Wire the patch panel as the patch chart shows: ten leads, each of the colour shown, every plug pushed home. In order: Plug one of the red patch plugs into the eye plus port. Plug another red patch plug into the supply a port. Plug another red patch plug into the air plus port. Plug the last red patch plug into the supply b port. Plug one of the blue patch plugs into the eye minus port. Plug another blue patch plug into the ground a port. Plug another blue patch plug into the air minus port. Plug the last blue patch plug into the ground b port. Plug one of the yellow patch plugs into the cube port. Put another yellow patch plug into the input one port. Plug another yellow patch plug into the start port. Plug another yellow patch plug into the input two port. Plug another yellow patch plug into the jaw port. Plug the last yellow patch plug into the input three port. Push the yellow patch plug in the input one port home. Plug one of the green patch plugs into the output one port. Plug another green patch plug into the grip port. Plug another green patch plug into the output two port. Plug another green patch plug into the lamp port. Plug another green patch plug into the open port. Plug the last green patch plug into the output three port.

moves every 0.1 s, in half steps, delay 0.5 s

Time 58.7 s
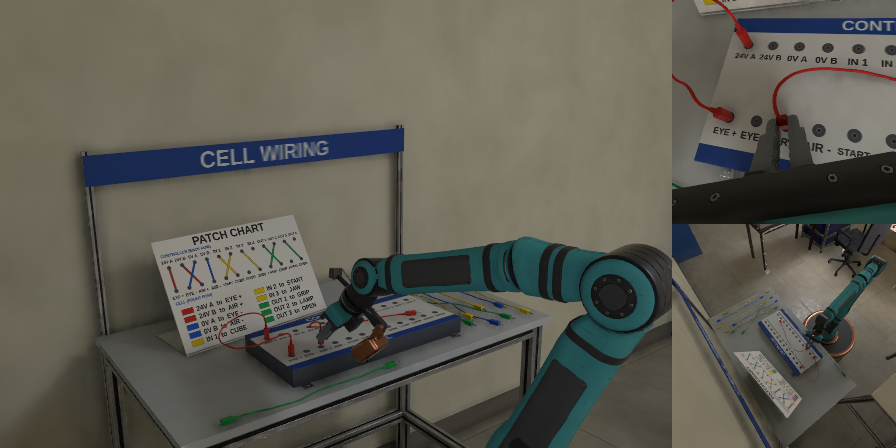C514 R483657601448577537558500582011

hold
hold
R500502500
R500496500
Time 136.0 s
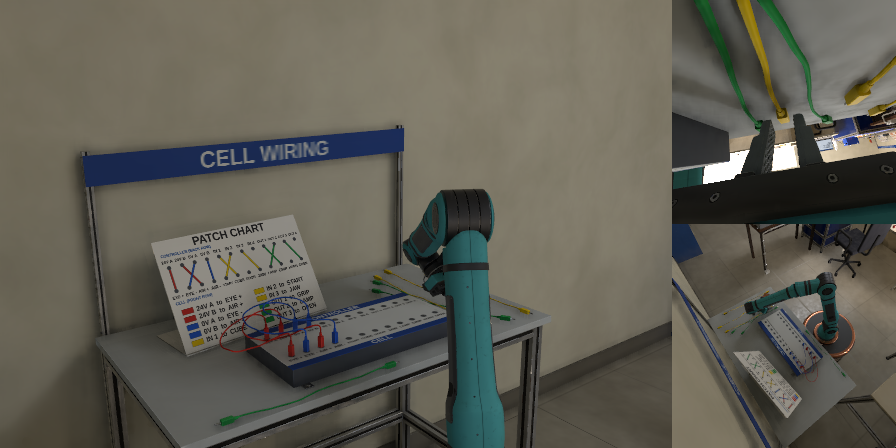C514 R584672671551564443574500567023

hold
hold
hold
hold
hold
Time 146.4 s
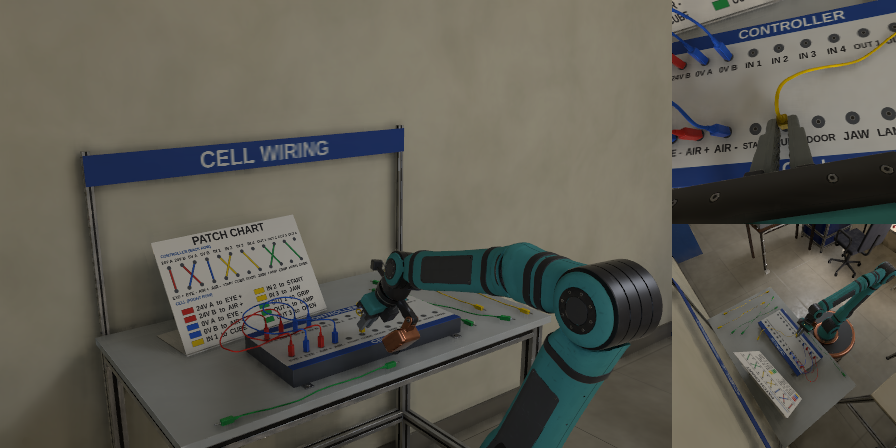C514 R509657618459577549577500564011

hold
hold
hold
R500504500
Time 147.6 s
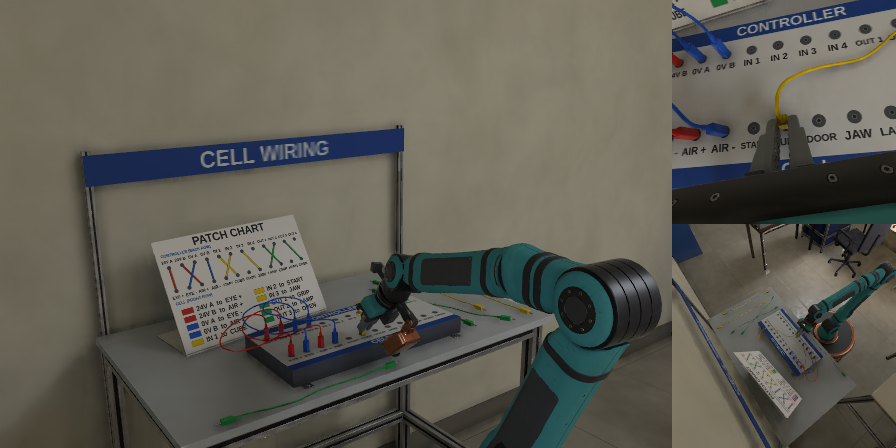C514 R508659618459577549577500564011

hold
hold
hold
R509478489
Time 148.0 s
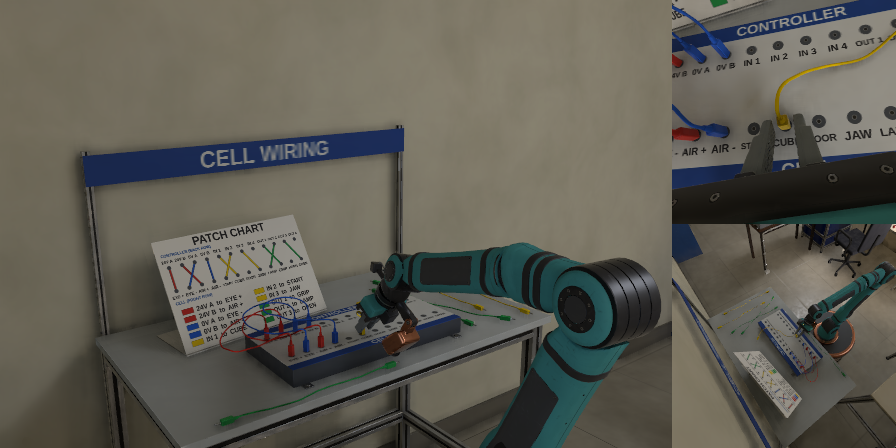C514 R508659618459577549577500564023

R516456482498498499500
R524428477491490492500
R523416481483478482500
R521420489476462471500
R518434502474450463500
R519450512474442458500
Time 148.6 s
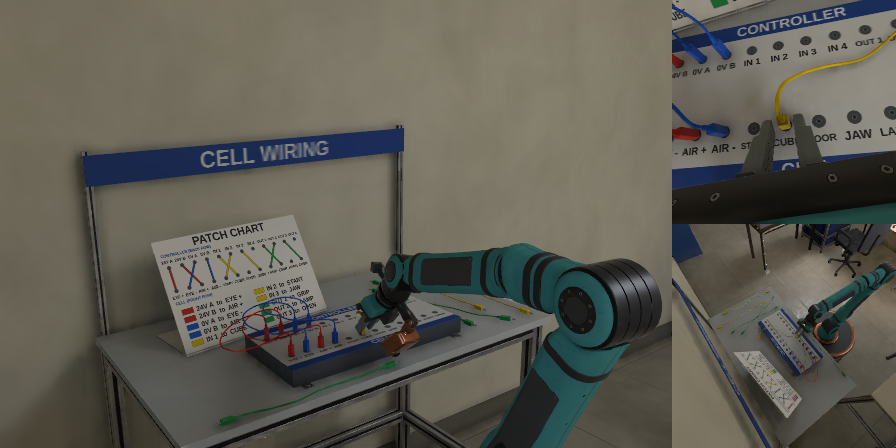C514 R509656617459577549576500565023

R521462520476438455500
R522470525479436454500
R523478531484436453500
R526484535487436452500
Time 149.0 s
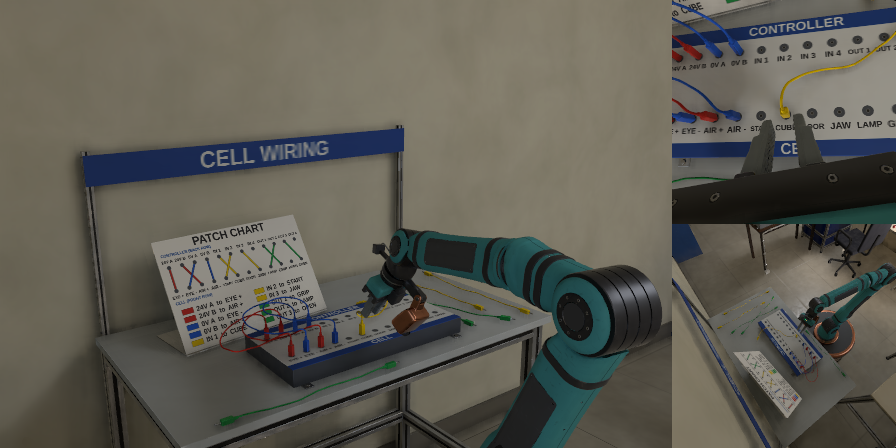C514 R513645615462585536567498575023

R527488536492434453500
R530490539496434453500
R530492542501434453500
R531494545506434452500
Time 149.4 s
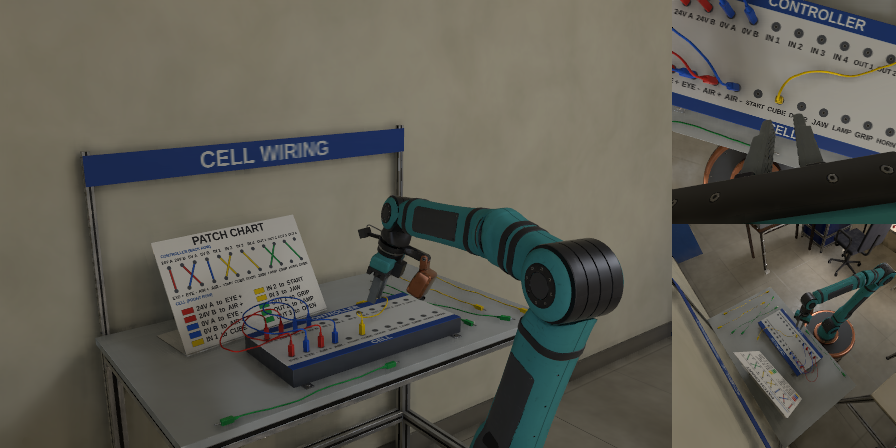C514 R516638618477596513536496593023

R530496547509434451500
R528496550512436453500
R529496553516436456500
R526498556522436457500
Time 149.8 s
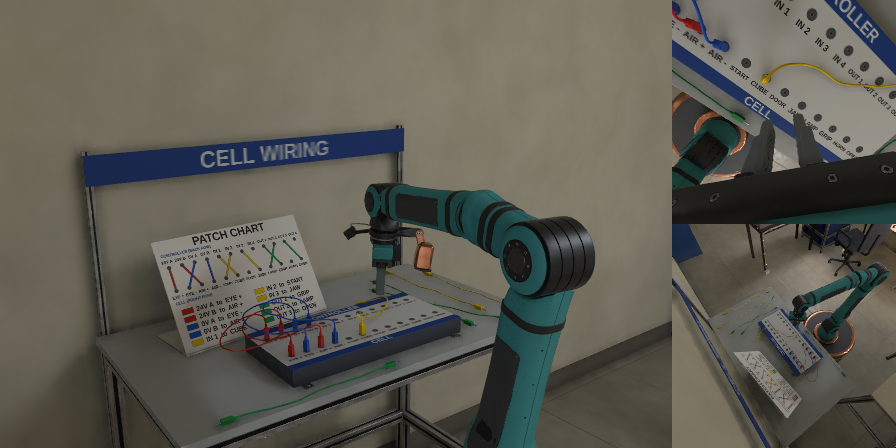C514 R521636624501600505497495600023

R525500558522438460500
R522504556524446465500
R518504551521456473500
R511504535515470483500
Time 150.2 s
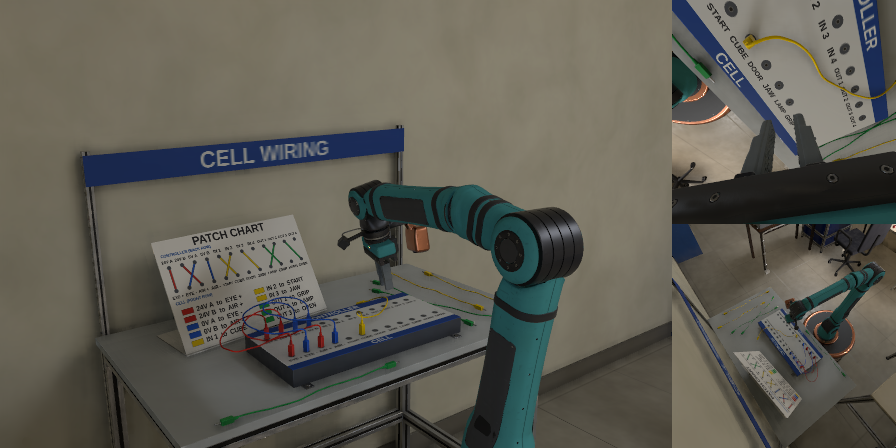C514 R526636634526595517454497589023

hold
hold
hold
hold
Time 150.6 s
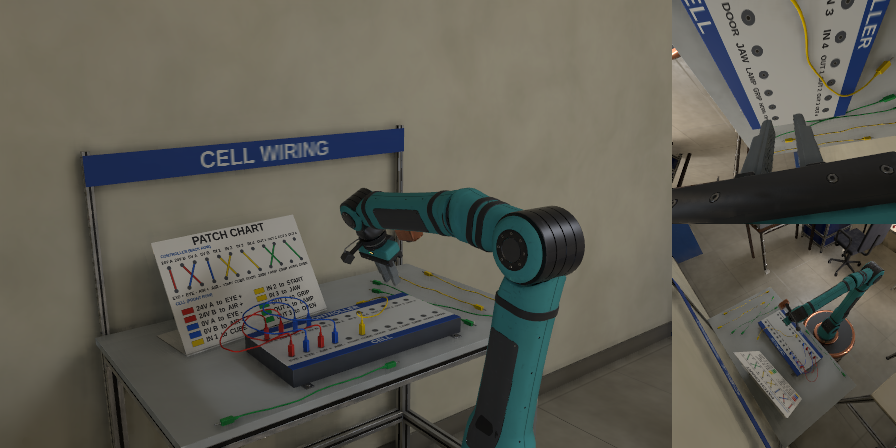C514 R530636643536585538428500569023

hold
hold
R502498497
hold
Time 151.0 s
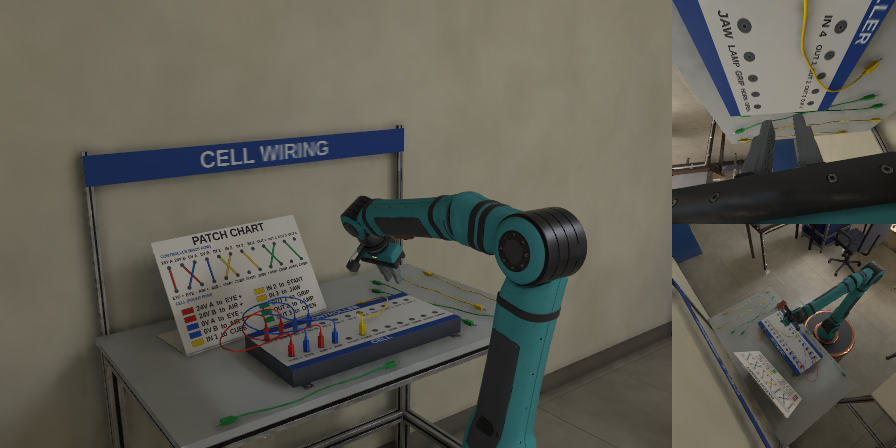C514 R530637646536582544423500564023

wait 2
R498478511493512507500
R496454521483526516500
R491432534474540526500
R485424540470546533500
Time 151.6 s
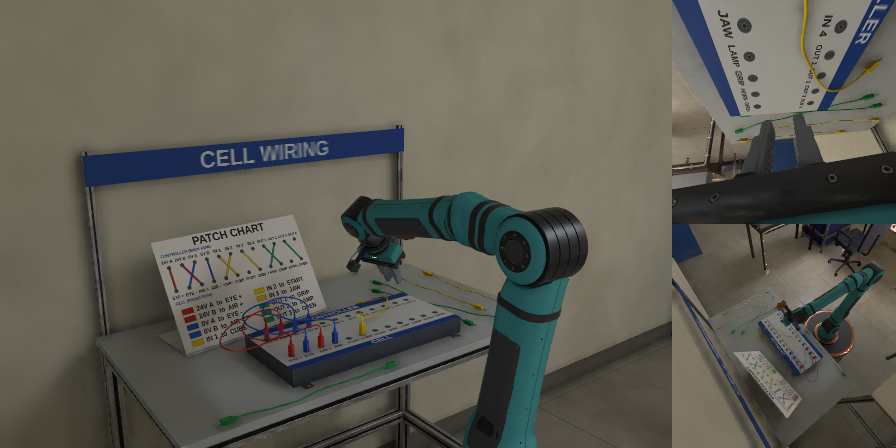C514 R530637646536582544423500564023

R485422540474542535500
R487428537479534530500
R491448525486522519500
hold
